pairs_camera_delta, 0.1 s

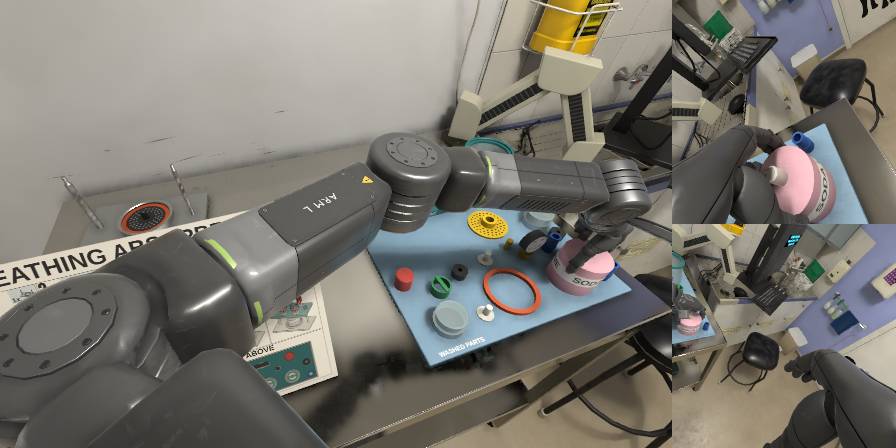R 535 87 9, 0 70 71, 66 -53 53, 96, tips 15 -12 123, 21 106 124, 4 106 125, -13 107 122, -28 104 102. L 475 65 604, 0 71 71, -86 36 -36, 76, tips 15 -3 124, 24 -94 125, 6 -95 125, -9 -40 63, -21 -39 58. Base. Head 41 45. Camera 552, 0 -71 -71

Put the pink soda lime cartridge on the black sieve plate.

R: position x=+0 y=+0 z=+0 | L: position x=+0 y=+0 z=+0 grip=-15 thumb thumb_x=+1 thumb_y=-33 thumb_z=-3 index index_x=-1 index_y=+16 index_z=+1 middle middle_x=+0 middle_y=+15 middle_z=-1 ring ring_x=+0 ring_y=+0 ring_z=-3 little little_x=+1 little_y=+0 little_z=-2 | base forward=+0 left=+0 turn_left=+0.0
